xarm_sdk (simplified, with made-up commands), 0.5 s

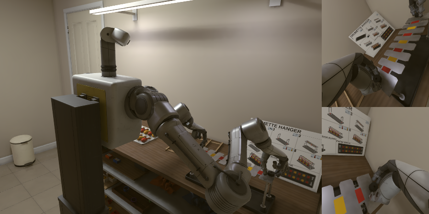R 446 -609 179, -1 0 -100, 59 -80 -1, 34, tips 14 25 134, 26 76 135, 7 75 135, -10 44 66. L 445 -238 179, 0 0 -100, -89 46 0, 21, tips 16 -33 134, 25 -70 135, 7 -69 134, -11 -43 68. Base. Camera -482 -765 691, 73 63 -27, 66 -75 2
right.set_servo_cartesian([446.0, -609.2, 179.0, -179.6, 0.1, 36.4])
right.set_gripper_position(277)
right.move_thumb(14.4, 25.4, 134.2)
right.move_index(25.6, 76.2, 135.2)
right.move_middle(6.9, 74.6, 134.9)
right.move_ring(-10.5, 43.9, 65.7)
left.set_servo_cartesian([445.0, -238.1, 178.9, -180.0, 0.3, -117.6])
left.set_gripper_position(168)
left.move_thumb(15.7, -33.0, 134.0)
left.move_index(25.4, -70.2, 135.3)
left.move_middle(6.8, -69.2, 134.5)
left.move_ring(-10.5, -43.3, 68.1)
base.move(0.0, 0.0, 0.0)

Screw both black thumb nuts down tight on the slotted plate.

right.set_servo_cartesian([446.7, -609.6, 177.5, -179.6, 0.2, 36.4])
right.set_gripper_position(284)
right.move_thumb(14.7, 24.4, 134.1)
right.move_index(25.6, 76.3, 135.2)
right.move_middle(6.9, 75.5, 134.9)
right.move_ring(-10.5, 43.9, 70.7)
left.set_servo_cartesian([445.5, -237.8, 179.2, -180.0, 0.3, -117.6])
left.set_gripper_position(47)
left.move_thumb(15.7, -38.9, 132.0)
left.move_index(25.2, -65.4, 134.2)
left.move_middle(6.8, -66.7, 133.4)
left.move_ring(-10.5, -44.3, 63.1)
base.move(0.0, -0.1, 0.0)
